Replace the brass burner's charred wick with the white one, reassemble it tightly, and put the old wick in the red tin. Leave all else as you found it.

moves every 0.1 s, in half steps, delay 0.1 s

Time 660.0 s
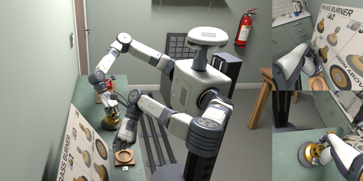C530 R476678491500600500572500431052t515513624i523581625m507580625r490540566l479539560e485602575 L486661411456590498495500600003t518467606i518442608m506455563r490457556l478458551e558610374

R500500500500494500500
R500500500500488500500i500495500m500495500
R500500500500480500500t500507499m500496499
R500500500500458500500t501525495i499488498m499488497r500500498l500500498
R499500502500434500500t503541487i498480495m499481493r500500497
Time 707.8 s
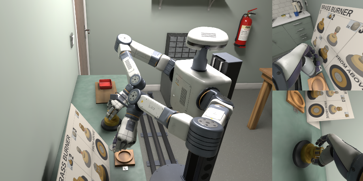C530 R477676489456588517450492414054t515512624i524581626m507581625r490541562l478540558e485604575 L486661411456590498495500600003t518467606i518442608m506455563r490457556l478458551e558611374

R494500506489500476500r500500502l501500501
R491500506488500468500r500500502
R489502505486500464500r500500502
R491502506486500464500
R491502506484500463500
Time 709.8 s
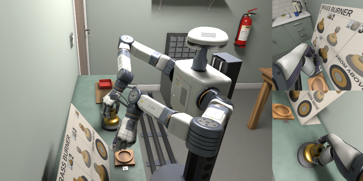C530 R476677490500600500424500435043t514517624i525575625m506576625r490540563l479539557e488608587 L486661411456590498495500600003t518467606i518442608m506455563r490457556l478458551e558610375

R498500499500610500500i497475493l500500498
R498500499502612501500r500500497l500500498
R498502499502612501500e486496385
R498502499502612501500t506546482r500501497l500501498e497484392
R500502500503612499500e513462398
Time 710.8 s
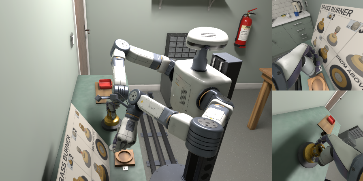C530 R475677491500600500485500599043t514517624i525574625m507576625r490542556l478541551e482606541 L486661411456590498495500600003t518467606i518442608m506455563r490457556l478458551e558610375

R502502501500612500500e494518501
R502502501500612500500
R502502501500614500500
R502502501498612499500
R502502501500610500500
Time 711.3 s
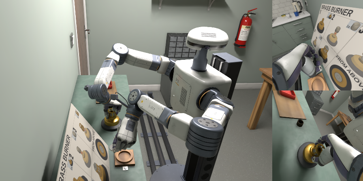C530 R476677491500600500577500563043t516517624i525575625m506576625r490543556l478542551e480611547 L486661410456590498495500600003t518467606i518442608m506455563r490457556l478458551e558610374

R502502501500612500500e499498574
R502502501500612500500
R502502501500612500500
R502502501497612501500
R502502501497604501500
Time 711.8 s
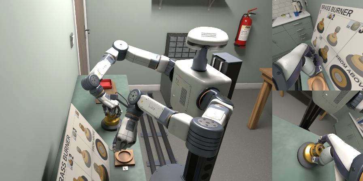C530 R476678491500600501594500466043t516517624i525574625m506575625r490543556l478542551e482609570 L486661410456590498495500600003t518467606i518442608m506455563r490457556l478458551e558611374

R502502501498564499500
R502502501500522500500
hold
R503502499499500502500
hold
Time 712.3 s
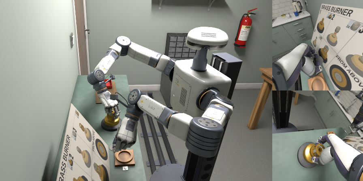C530 R476678491501600500574500432043t516517624i525574625m506576625r490543556l478542551e484608577 L486661410456590498495500600003t518467606i518442608m506455563r490457556l478458551e558610374

hold
R500502500500496500500t503536489i497481495m500483494
R500502500500494500500t501513498i499494499m500494499
R500502500500488500500t500499500i500501500m500501500
R500502500500480500500t500497500i500503500m500503500e495500482
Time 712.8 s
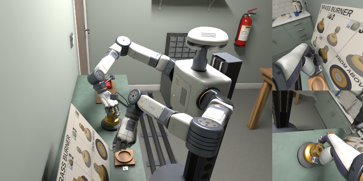C530 R476678491500600500575500434044t516516624i525574625m506576625r490543556l478542551e484608577 L486661410456590498495500600003t518467606i518442608m506455563r490457556l478458551e558610374

R500502500500458500500t500496500i500505500m500505500
R500500500500434500500t500495500i499507500m500507500r500500503l500499504
R498500499500412500500t499497500i499504500m500504500r500499504l500499503
R498500499500396500500t499500500i499501500m501500500r500498507l501498506
R498500499502388501500t499502500m500498500r500499504l500499503e493504406
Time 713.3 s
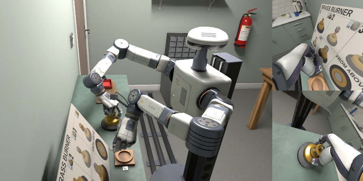C530 R476678491500600499597500475057t516510624i524582625m506583625r490542558l478541554e481610565 L486661411456590498495500600003t518467606i518442608m506455563r490457556l478458551e558610375

R498500499502388501500t500503500m500498500r500500504l500500503
R500498500502388501500r500500502l500500502
R498498499502388501500r500500502e511476433
R498500499502388501500r500500502e518460445
R498500499502386501500r500500502l501500501
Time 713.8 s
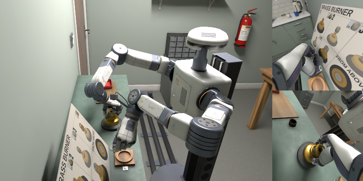C530 R475678491500600499564500577053t515513624i524581625m506581625r490541564l478539558e481607542 L486661411456590498495500600003t518467606i518442608m506455563r490457556l478458551e558610375

R500498500502388501500
R498498499500388500500r500499501e511470498
R498500499500390500500
R501500498500386500500e502484530
R501498498500388500500
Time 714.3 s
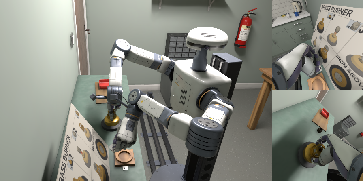C530 R475678491500600500467500594052t515513624i524581625m506581625r490540566l479540559e483601543 L486661410456590498495500600003t518467606i518442608m506455563r490457556l478458551e558611375

R500498500499388502500
R500500500499390502500
R502500501500388500500
R502500501500390500500e509496598
R502500501500390500500
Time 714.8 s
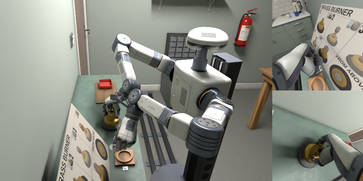C530 R475678490500600500404500529052t515513624i524581625m506581625r490540566l479540559e484599558 L486661410456590498495500600003t518467606i518442608m506455563r490457556l478458551e558611374

R502500501500390500500
R500500500498390499500e522522611
R499502502498402499500
R499500502498412499500
R499500502498428499500
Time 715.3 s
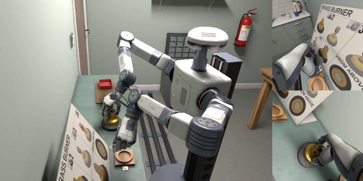C530 R476678491499600501429500430052t515513624i524581625m506581625r490540566l479540559e490603588 L486661411456590498495500600003t518467606i518442608m506455563r490457556l478458551e558610374

R497498501498462499500
hold
R498500499
hold
R498500499498502499500t500505500i500495500m500495500
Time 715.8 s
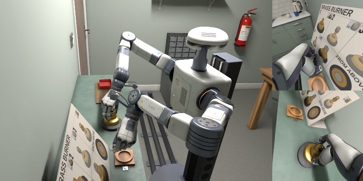C530 R476678490499600500448500414052t515513624i524581625m506581625r490540566l479540559e491604591 L486661410456590498495500600003t518467606i518442608m506455563r490457556l478458551e558610374

R500500500498504499500
R500500500500506500500t499500500i500495500m500495500
R500500500500512500500t500499500i500495500m500499500
R500502500500526500500t501513498i499494499m500493498r500500499e497492486
R500502500500550500500t503532492i499487497m499486495r500500497l500500498
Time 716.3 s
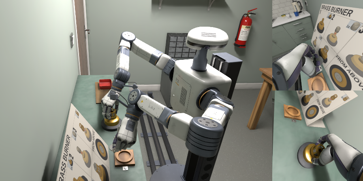C530 R476678490500600499439500421047t515514624i524575625m506577625r490540566l479540559e491603589 L486661410456590498495500600003t518467606i518442608m506455563r490457556l478458551e558610374

R500500500500572500500t505547483i498479494m499478492
R498500499500594500500i498478494m499478492r500500497l501500497
R498498499500608500500t505546483i497477494m499476492r500500497e476474395
R498498499502612501500t505545483l501500498
R497500501502614501500r500500497l500500498
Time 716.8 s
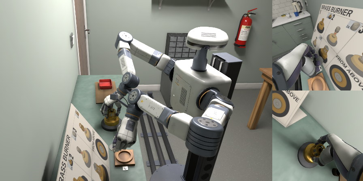C530 R476678490500600499401500483043t515517624i524575625m505576625r491540562l479540556e486600575 L486661411456590498495500600003t518467606i518442608m506455563r490457556l478458551e558610375

R497500501500612500500e492496394
R499500502500612500500r500500497l500500498
R499500502503614499500e504496411
R499500502501612498500t504546482r499501498l500501498e509492425
R502500501500612500500
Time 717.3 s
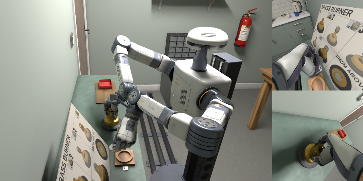C530 R475678491500600500443500582043t516517624i523574625m505576625r491540558l479540553e484598545 L486661410456590498495500600003t518467606i518442608m506455563r490457556l478458551e558610375

R502500501500610500500
R502500501501612498500i498476493r500501499l500501499e494524477
R502500501500612500500
R502500501500610500500
R502500501500610500500t503545482m501476491r500501499
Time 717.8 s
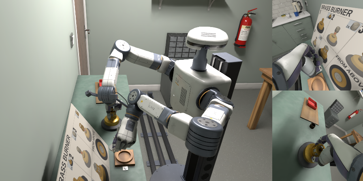C530 R475678491500600500532500595043t516517624i524575625m505576625r490541557l478541552e483603539 L486661411456590498495500600003t518467606i518442608m506455563r490457556l478458551e558610375

R503500499500610500500e491514535
R503500499500610500500
R503500499500610500500
R503500499500612500500r500501499
R503500499499612502500
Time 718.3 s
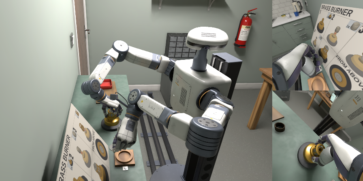C530 R476678491500600501599500512043t515517624i525574625m507576625r490542556l478541551e481607554 L486661411456590498495500600003t518467606i518442608m506455563r490457556l478458551e558610374

R501500498499612502500
R501500498498610499500
R501500498498592499500
R501500498498554499500
hold
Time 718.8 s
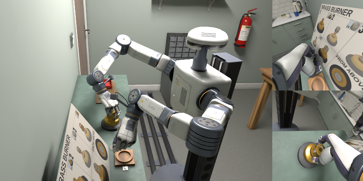C530 R476678491501600500575499433043t514517624i525574625m507576625r490543556l478541551e485604575 L486661411456590498495500600003t518467606i518442608m506455563r490457556l478458551e558611374

hold
hold
R499500497499498502500t503530493i498486497m499485496
R499500497499494502500t500505500i500498500m500497500
R499500497500488500500t500498500i500502500m500502500
R498500499500478500500t500497500i500504500m500504500
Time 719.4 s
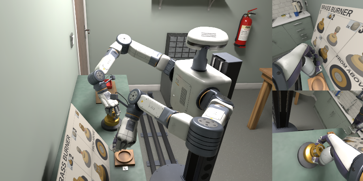C530 R476678491500600499576499435045t514515625i525574625m507576626r490543556l478541551e484604574 L486661411456590498495500600003t518467606i518442608m506455563r490457556l478458551e558610374

R497500501500458500500t499493499i500507500m500507500r500499501l500499501
R500502500502434501500t500496500i499507500r500497503l500499504
R500502500502412501500t500499500i499503500m499501500r500498506l500499503
R500500500501396498500t501503500i499500500l501499506e488510410
R498500499501388498500r500500503
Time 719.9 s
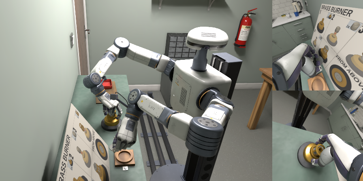C530 R476678491500600499597500475058t514510624i524582625m507583626r490540559l478540554e481608564 L486661411456590498495500600003t518467606i518442608m506455563r490457556l478458551e558610375

R498500499502388501500m500499500r500500502
R500500500502388501500t500501500i500499500r500500502l500500502
R500498500502388501500r500500502e508490438
R498498499502388501500r500500502
R498500499502388501500r500500502
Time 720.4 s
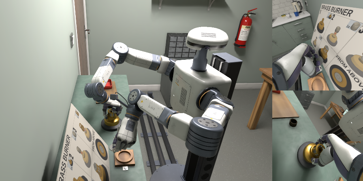C530 R475678491500600499564500577053t515513624i524580625m507581626r490540564l479540559e481607542 L486661410456590498495500600003t518467606i518442608m506455563r490457556l478458551e558610375

R500500500502388501500e509478482
R500500500502388501500l500499500
R500498500500388500500e512464508
R501500498500388500500e519448515
R500498500500390500500
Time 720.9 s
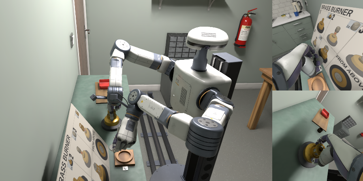C530 R475678491500600500476500597053t515513624i524580625m507581626r490540565l478539559e483602541 L486661410456590498495500600003t518467606i518442608m506455563r490457556l478458551e558610374

R500500500500388500500
R500500500500390500500
R500500500500390500500
R502500501500390500500
R503500499500390500500
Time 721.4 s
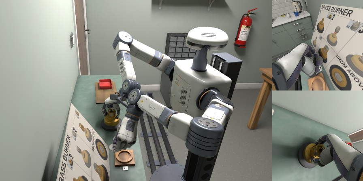C530 R475678490500600500404500529053t515513624i524580625m507581626r490540565l478539559e485595557 L486661411456590498495500600003t518467606i518442608m506455563r490457556l478458551e558611374

R502500501498388499500
R501500503498392499500e521522613
R499500502498402499500
R500500500498410499500
R499500502498428499500
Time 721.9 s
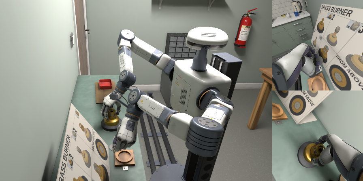C530 R476678490500600501429500429053t515513624i524580625m507581626r490540565l478539559e491600587 L486661411456590498495500600003t518467606i518442608m506455563r490457556l478458551e558610374

R497500501498464499500e509500518
R497500501498490499500
hold
hold
R498500499500502500500t500505500i500495500m500494500
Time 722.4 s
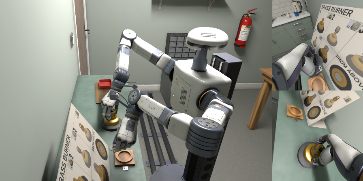C530 R476678490500600500448500414053t515513624i524580625m507581626r490540565l478539559e492600589 L486661410456590498495500600003t518467606i518442608m506455563r490457556l478458551e558611374

R498500499500506500500
R500500500500512500500t500501500i500495500m500494500
R500500500500520500500i500495500m500499499
R500502500500542500500t501509499i499496499m499494498
R500500500500566500500t503528495i498488498m499486496r500500498l501501498
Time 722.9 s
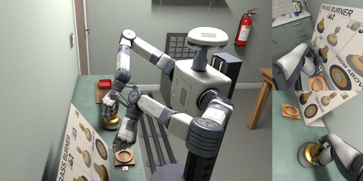C530 R476678490500600500434500425047t514514624i524575625m507577625r490540565l478539559e491600587 L486661410456590498495500600003t518467606i518442608m506455563r490457556l478458551e558611375

R500500500500588500500t505543487i497481495m499479493r500500497e481482432
R498500499500604500500t505545484i498478494m499477492l501501497
R498500499500610500500t504545483i498476493m499475491r500500497e482476387
R498500499500614500500t504545483r500500497l500500498
R497500501502614501500l500500498
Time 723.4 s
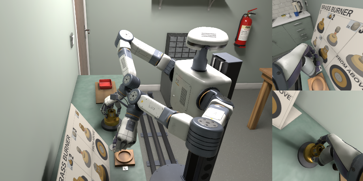C530 R476678490500600499400500497043t515517624i524575625m505576625r490540562l479540556e486596569 L486661410456590498495500600003t518467606i518442608m506455563r490457556l478458551e558611375

R497500501502612501500r500500497l500500498
R499500502502612501500e497510414
R499500502500612500500r500501497l500501498
R500500500500612500500
R500500500501612498500e496524459
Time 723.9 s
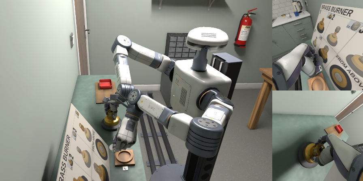C530 R475678491500600500455500589043t515517624i525574625m505576625r491541558l479541553e484600543 L486661410456590498495500600003t518467606i518442608m506455563r490457556l478458551e558611375

R502500501501612498500t504545482m500475491r499501499l500501498
R502500501500610500500
R502500501500610500500
R502500501500612500500r500501499e491518513
R503500499500610500500
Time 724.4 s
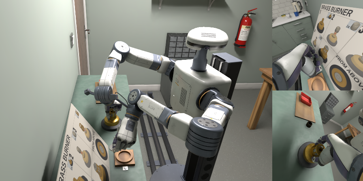C530 R475678491500600500545500589043t515517624i525574625m506576625r490542557l478542551e482605541 L486661411456590498495500600003t518467606i518442608m506455563r490457556l478458551e558611375

R503500499500610500500
R503500499500610500500
R503500499500612500500
R501500498500612500500e503492582
R501500498500610500500
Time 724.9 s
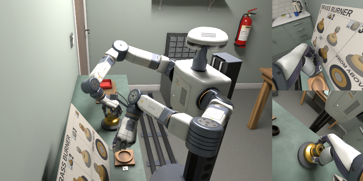C530 R476678491500600500600500497043t515517624i525574625m506576625r490542556l478542551e481607558 L486661411456590498495500600003t518467606i518442608m506455563r490457556l478458551e558611374

R501500498500612500500
R501500498498602499500
R501500498498566499500
hold
R499500497
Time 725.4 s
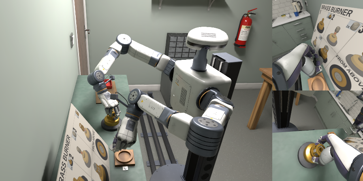C530 R476678491501600500574499433043t514517624i525574625m506576625r490542556l478542551e485604574 L486661411456590498495500600003t518467606i518442608m506455563r490457556l478458551e558611374

hold
R500500500500500500500
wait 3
R499500497500498500500t504540487i497480495m500479493r500501500
R499500497499494502500t501518497i498491499m500491498
R498500499499488502500t500499500i500501500m500501500r500499500
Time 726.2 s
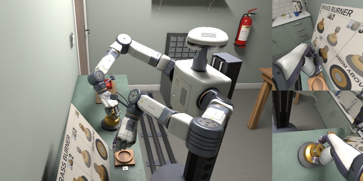C530 R476678491501600500574500433043t514517624i525574625m506576625r490542556l478542551e485604575 L486661411456590498495500600003t518467606i518442608m506455563r490457556l478458551e558611374

R500500500500480500500t499497500i500503500m499503500r500499500
R498502499501458498500t499496500i501504500m500505500
R498502499500434500500t499494500i500506500m500506500r500500503l500499503
R498502499500412500500t500496500i499505500m500503500r500499504
R500500500500398500500t501500500i499501500m500500499r500497505l501498506
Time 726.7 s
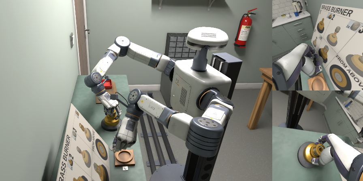C530 R475679491500600499594500467055t514511625i525580625m506582626r490542558l478541552e481608564 L486661411456590498495500600003t518467606i518442608m506455563r490457556l478458551e558611375

R500500500501390498500t501503500i499499500m500498500r500499506e493506409
R500500500502388501500l500500503
R500500500502388501500r500501503l500500502
R498500499502388501500r500500502l500500502
R498498499502388501500e511484452
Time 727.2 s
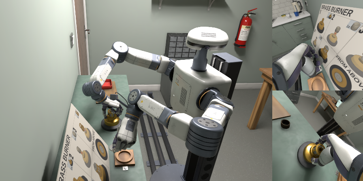C530 R476679491500600499584500554053t515512625i524580625m506581626r490540564l478540557e481609547 L486661410456590498495500600003t518467606i518442608m506455563r490457556l478458551e558610375

R498498499502388501500
R500500500502388501500
R500500500502388501500
R500498500502388501500e513462509
R501500498500388500500e521444516
